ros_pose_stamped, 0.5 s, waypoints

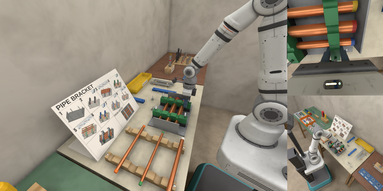R 419 -8 56, 0 0 -100, 25 -97 0, 30. Base. Camera 185 661 558, 55 -63 -54, -77 -64 -4
pose: {position: {x: 0.4188, y: -0.0077, z: 0.0560}, orientation: {x: 0.992, y: 0.125, z: 0.001, w: 0.000}}
gripper: {position: 0.0299}
base: {forward: 0.0000, left: 0.0000, turn_left: 0.000}

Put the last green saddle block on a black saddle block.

pose: {position: {x: 0.4188, y: -0.0077, z: 0.0560}, orientation: {x: 0.992, y: 0.127, z: 0.002, w: -0.002}}
gripper: {position: 0.0419}
